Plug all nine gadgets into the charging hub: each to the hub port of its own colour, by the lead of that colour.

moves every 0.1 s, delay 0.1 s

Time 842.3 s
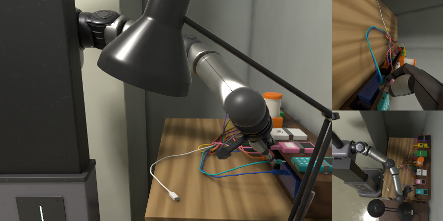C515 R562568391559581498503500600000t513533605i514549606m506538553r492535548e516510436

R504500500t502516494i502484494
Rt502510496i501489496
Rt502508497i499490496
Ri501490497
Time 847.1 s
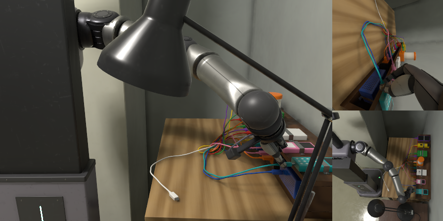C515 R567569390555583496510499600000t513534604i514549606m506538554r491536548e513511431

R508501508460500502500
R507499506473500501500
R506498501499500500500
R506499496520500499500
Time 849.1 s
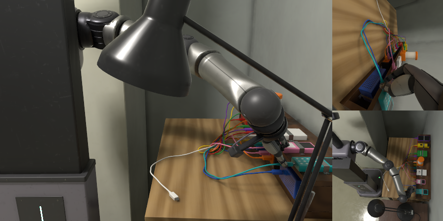C515 R568568390555583494509500600000t515536604i514550606m506538553r491536547e514510432

hold
hold
hold
R502500499504500499500
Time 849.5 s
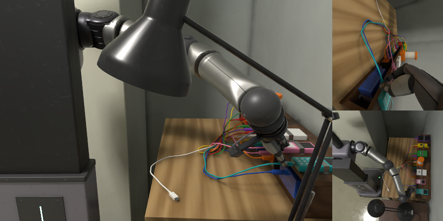C515 R568568390555583495509500600000t515536604i514550606m506538553r491536547e514510432

R503500499505500499500
R503500500495500499500
R503500502482500500500
R504500506469500501500t503533479i508462475
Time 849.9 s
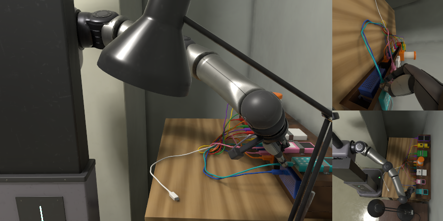C515 R568568389556583495509500600000t515536604i514550606m506538553r491536547e512511430

R504500507462500502500
R503499505475500501500
R503498500500500500500
R503499496524500499500
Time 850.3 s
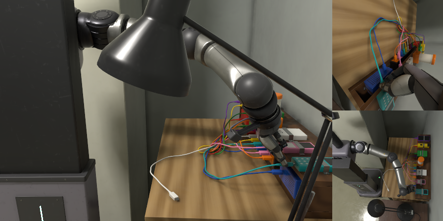C515 R568568390554578469509531595000t516535604i513550606m506538553r491536547e522505447

R502498494533500498500
R502497496525500498500
R502497498514500498500
hold
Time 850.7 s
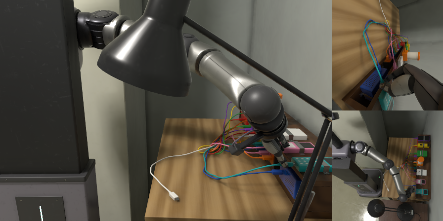C515 R568568389555583493509503600000t515536604i514550606m506538553r491536547e515509434

hold
hold
R503500500504501499500
R503500499505501499500
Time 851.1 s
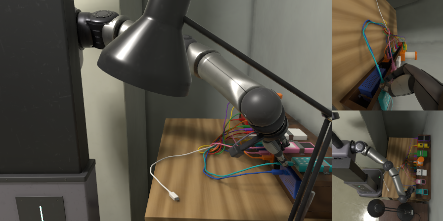C515 R568568390555583495509500600000t515536604i514550606m506538553r491536547e513510431

R504500500496500500500
R504500502484500500500e519495533
R505501505472500501500
R505500507464501501500
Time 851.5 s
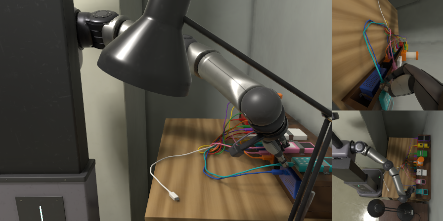C515 R568569389555583490509506599000t515536604i514550606m506538553r491536547e514510432

R504498506471500501500
R504498501494500500500
R504499497518500499500
R503499493532500498500
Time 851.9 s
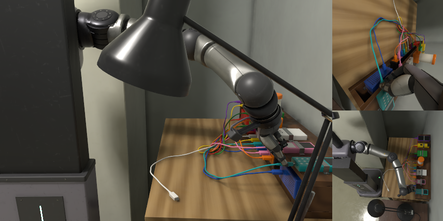C515 R569568390554579471509528595000t516536604i514550606m506538553r491536547e522505448

R503498495528500497500
R502497497517500498500
R503498500
hold
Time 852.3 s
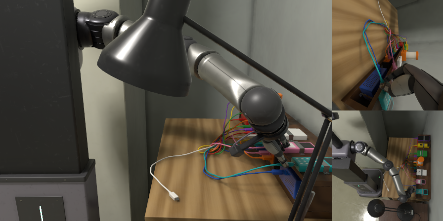C515 R568568389555583494509501600000t515536604i514550606m506538553r491536547e514511432

hold
hold
R504500500504500499500
R504500500505500499500
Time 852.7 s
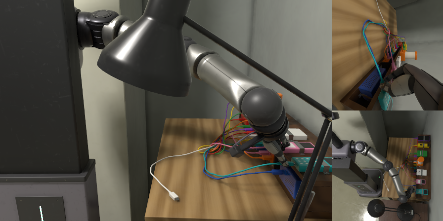C515 R568568389555583495509500600000t515536604i514550606m506538553r491536547e513511431

R504500501497501499500
R505500503485501500500
R505501506473501501500
R506501507464500501500
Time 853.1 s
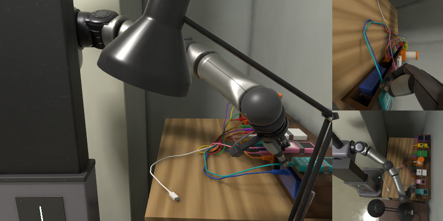C515 R568568389555583490509505599000t515536604i514550606m506538553r491536547e513511432

R505500506469500501500
R504499501492500500500
R504499497516500499500
R503499494532500498500
